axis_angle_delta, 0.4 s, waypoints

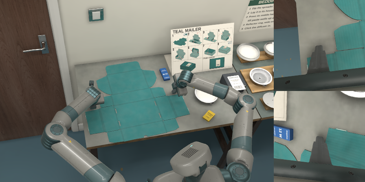R 758 -189 17, 37 1 -93, -93 -4 -37, 0. L 739 324 16, 37 1 -93, 4 -100 0, 0. Base. Camera -414 402 1623, 60 -18 -78, -23 -97 5

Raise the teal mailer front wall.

right position: -5.0 -0.5 -0.2; rotation: -0.01 -0.10 -0.99 2.5; gripper: 0.0
left position: -2.9 -0.5 -0.3; rotation: -0.01 -0.22 -0.97 2.2; gripper: 0.0
base: 0.0 0.0 0.0
